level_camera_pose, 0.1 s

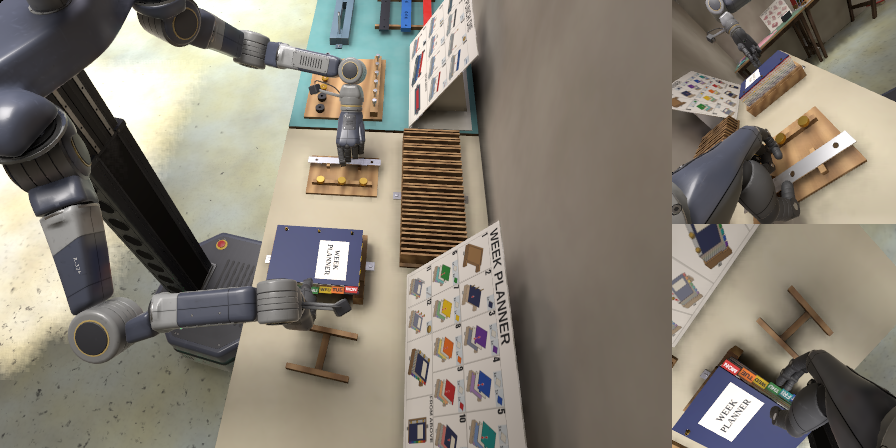R -96 847 380, 9 55 83, -6 84 -54, 29, tips 14 25 124, 23 68 126, 7 69 125, -10 40 66, -22 39 59. L -16 920 826, -1 100 -6, 9 6 99, 20, tips 17 -23 106, 17 -71 107, 6 -44 74, -10 -40 66, -21 -39 59. Base. Camera 956, -4 84 55, 100 5 0
R476712345509555583494584446029t500500500i500500500m500500500r500500500l500500500 L496730457499600494509506599020t500500500i500500500m500500500r500500500l500500500 B500500500

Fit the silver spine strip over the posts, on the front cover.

R475708341510556582493583445029r500500499 L496733457499600494509506599020m501500500
